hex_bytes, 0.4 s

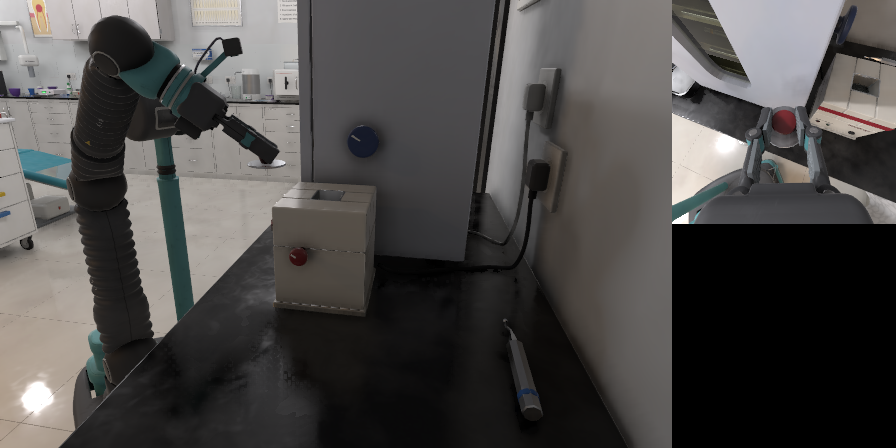R -107 120 656, 78 61 15, 20 -1 -98, 29. Camera 1242, 0 35 94, 100 -1 0

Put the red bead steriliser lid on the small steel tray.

7F83A99D58F9804737FEB
